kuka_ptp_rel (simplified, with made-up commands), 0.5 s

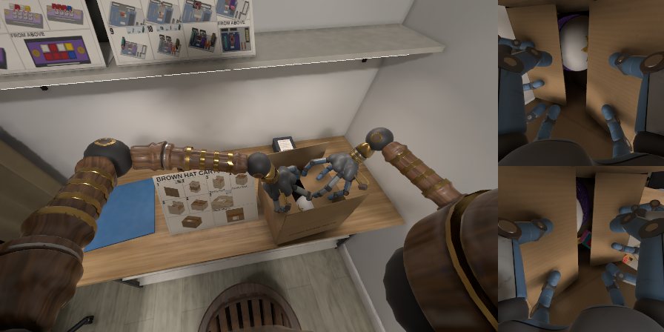R joints 93 61 -95 109 95 -87 -33, 500 -393 206, -4 57 -82, 66 63 41, 127, tips 0 -73 178, 75 0 179, 0 74 179, -74 0 179. L joints 12 74 -106 108 60 -49 64, 491 -269 196, 4 -54 -84, -75 54 -38, 128, tips 0 73 179, 75 0 179, 0 -75 179, -74 0 179. Torso joints 448. Base. Camera 110 -17 907, 61 -11 -78, -18 -98 0

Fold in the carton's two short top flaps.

R: PTP_REL {A1 1.45, A2 3.69, A3 3.90, A4 6.47, A5 -0.78, A6 -0.21, A7 -8.43}
R: GRIP(176.6)
R: SET_thumb({thumb_x 0.0, thumb_y -27.5, thumb_z -1.9})
R: SET_index({index_x 18.6, index_y 0.0, index_z 0.2})
R: SET_middle({middle_x 0.0, middle_y 19.1, middle_z 0.1})
R: SET_ring({ring_x -17.4, ring_y -0.1, ring_z -1.0})
L: PTP_REL {A1 -1.33, A2 8.32, A3 1.49, A4 3.59, A5 6.30, A6 -3.85, A7 -7.66}
L: GRIP(135.2)
L: SET_thumb({thumb_x 0.0, thumb_y 2.5, thumb_z -0.3})
L: SET_ring({ring_x 1.4, ring_y -1.3, ring_z -0.9})
